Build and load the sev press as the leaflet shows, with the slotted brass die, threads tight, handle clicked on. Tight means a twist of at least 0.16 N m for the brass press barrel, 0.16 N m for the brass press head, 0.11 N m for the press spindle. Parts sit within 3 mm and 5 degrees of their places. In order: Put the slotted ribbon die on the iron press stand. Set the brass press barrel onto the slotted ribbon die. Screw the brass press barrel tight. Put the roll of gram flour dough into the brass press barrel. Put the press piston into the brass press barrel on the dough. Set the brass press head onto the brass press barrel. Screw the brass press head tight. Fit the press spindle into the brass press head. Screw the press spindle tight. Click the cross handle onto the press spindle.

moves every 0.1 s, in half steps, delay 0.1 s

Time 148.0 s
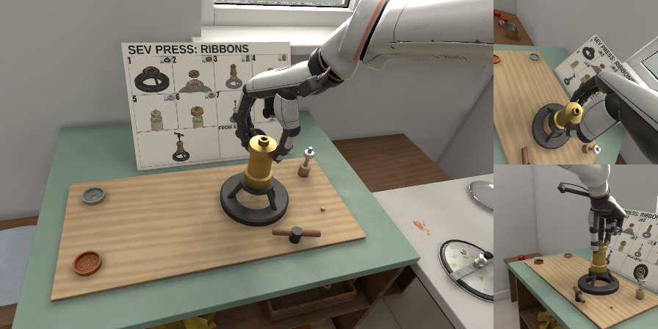C541 R520597375499600499431500572051t521528676i534601678m509601677r486558581l469558574e563507258

R499498496501550498500r499502499l500501499
R501498496503548497500
R499498496501544498500
R499498498501542498500r500502499
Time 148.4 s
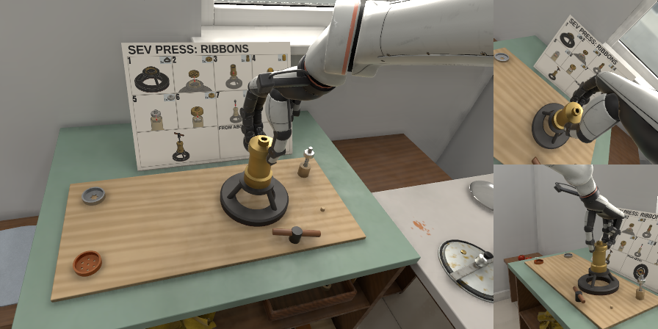C541 R520597375499600500458500591051t521528676i534601678m509601677r486559580l469559573e561502251

R499498498501544496500
R499498496501546496500
R499498498499546496500
R499498498499548498500
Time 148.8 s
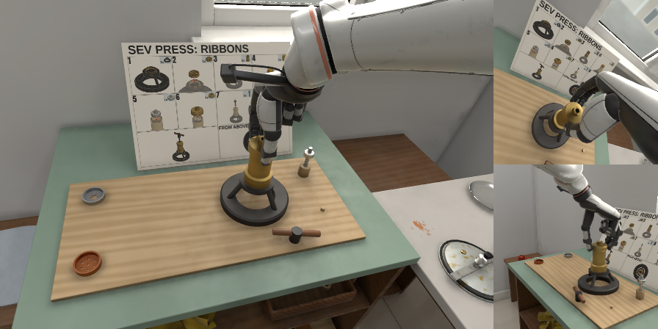C541 R520597375499600500494500600051t521528676i534601678m509601677r486561579l469559572e557501248

R499498498501550498500
R499498498501562496500
R499498498499578496500
R499498498499584496500
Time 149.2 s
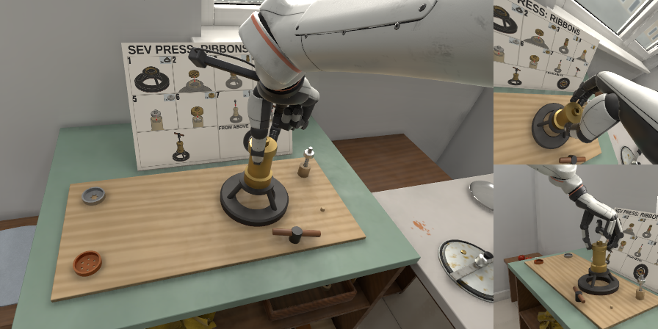C541 R520597375499600500530500595051t521528676i534601678m509601677r486561579l469559572e552503250

R499496498499584496500
R499496498499580496500
R499498496497570497500
R499496498498566499500
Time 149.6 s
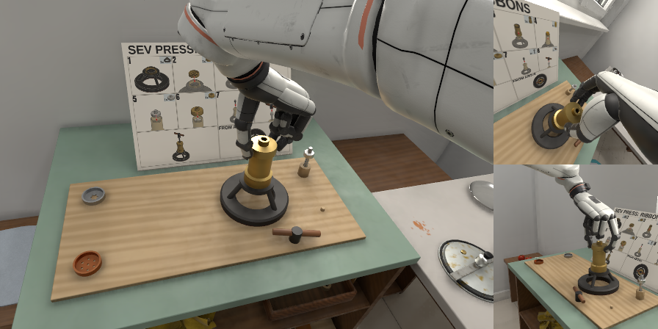C541 R520597375499600501584500555051t521528676i534601678m509601677r486561579l469559572e543514259

R498498499498550499500
R499498498498524499500
hold
hold
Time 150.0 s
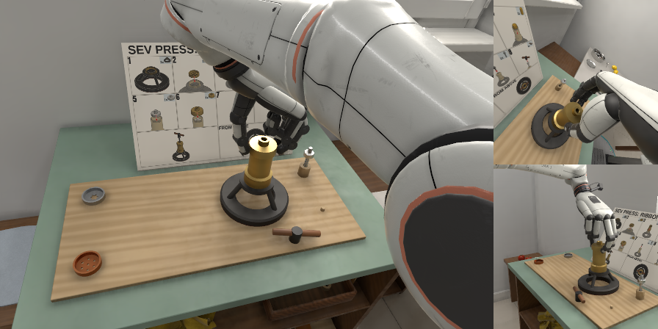C541 R520598375500600500596500528051t521529676i534601678m509602677r486561579l469559572e537526268

R499496498
Rt502510499i499494499m500495499
Rt499500500i500499500m500499500
Rt500499500i500501500m500501500
Rt500499500i500502500m500502500
Rt500498500i500502500m500502500
